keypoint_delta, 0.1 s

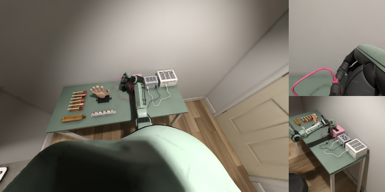R -221 700 648, -71 71 2, 2 -1 100, 1, tips 24 42 128, 25 68 130, 8 55 76, -14 52 67. Base. Head 25 56. Camera 834, 0 83 56, 100 0 0

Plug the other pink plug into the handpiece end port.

R500498501500500503500500494t502521489i503481487m500500500r500500500
